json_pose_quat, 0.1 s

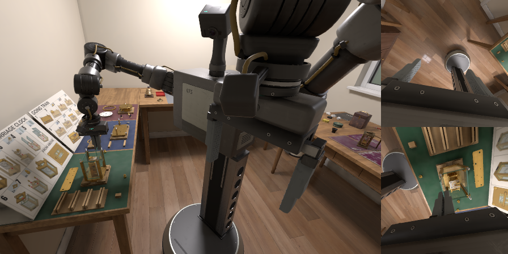R 457 -318 173, 0 0 -100, 87 -50 0, 2. L 425 375 478, 0 0 -100, 0 -100 0, 110. Base. Camera 618 461 647, -61 -64 -46, -74 67 5
{"right": {"position": [0.457, -0.318, 0.173], "rotation": [0.001, 0.865, 0.501, 0.000], "gripper": 0.002}, "left": {"position": [0.425, 0.375, 0.478], "rotation": [0.000, -1.000, 0.000, 0.000], "gripper": 0.110}, "base": [0.000, 0.000, 0.000]}

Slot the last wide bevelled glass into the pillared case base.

{"right": {"position": [0.456, -0.318, 0.147], "rotation": [0.000, 0.864, 0.503, -0.002], "gripper": 0.003}, "left": {"position": [0.425, 0.376, 0.478]}}
